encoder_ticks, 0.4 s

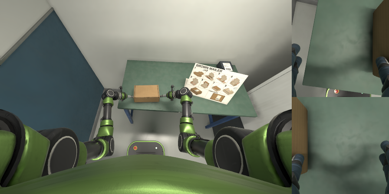R joints 10 4 84 47 -79 65, 565 -208 68, 39 5 -92, 3 -100 -5, 126, tips 0 -73 147, 12 74 147, -12 74 147. L joints 8 1 87 47 -75 69, 555 193 67, 40 -3 -92, 2 -100 5, 126, tips 0 71 147, 12 -74 147, -12 -74 147. Torso joints 770. Base. Head 0 62. Camera 98 0 937, 47 0 -88, 0 -100 0
2161,2090,3006,2586,1148,2785,126,0,-73,147,12,74,147,-12,74,147,2133,2062,3038,2579,1189,2829,126,0,71,147,12,-74,147,-12,-74,147,770,0,0,2048,2048,2753

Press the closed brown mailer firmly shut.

2139,2215,2939,2546,1021,2939,126,0,-84,142,12,74,147,-12,74,147,2122,2187,2975,2546,1049,2979,126,0,83,142,12,-73,147,-12,-74,147,770,0,0,2048,2048,2753
